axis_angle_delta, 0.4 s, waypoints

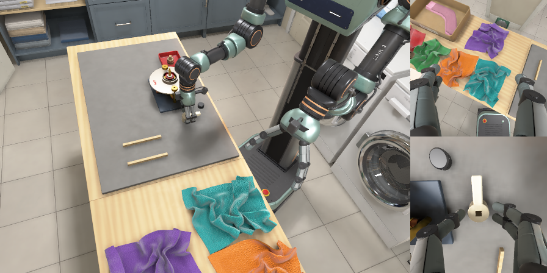R 464 -224 44, 0 0 -100, 37 93 0, 47, tips 0 -32 146, 12 32 146, -12 32 147. L 603 239 349, 58 0 -82, 0 -100 0, 126, tips 0 75 145, 12 -74 147, -12 -74 147. Base. Camera 1025 380 933, -47 -41 -78, -72 69 7

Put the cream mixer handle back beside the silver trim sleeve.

right position: 0.0 0.0 -0.9; rotation: 0.06 -1.00 -0.08 0.1; gripper: 3.3; thumb: 0.0 0.8 0.0; index: 0.0 -0.8 0.0; middle: 0.0 -0.8 0.0
left position: 0.0 0.0 0.0; rotation: 1.00 0.05 -0.03 0.1
base: 0.0 0.0 0.0
